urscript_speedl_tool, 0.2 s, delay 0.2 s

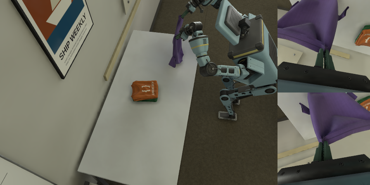R 236 1257 1564, -66 75 -7, -11 -19 -98, 4. L 172 1258 1325, -53 75 39, -41 18 -89, 5. Base. Camera 1638, -9 83 55, 99 10 0

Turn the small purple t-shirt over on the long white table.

speedl(in_tool([-0.027, -0.016, 0.076, 0.09, 0.11, 0.00]), a=5) # right
rq_move(255) # right
speedl(in_tool([-0.029, 0.019, 0.075, -0.12, 0.07, -0.03]), a=5) # left
rq_move(239) # left
set_base([0.000, 0.000, 0.00])
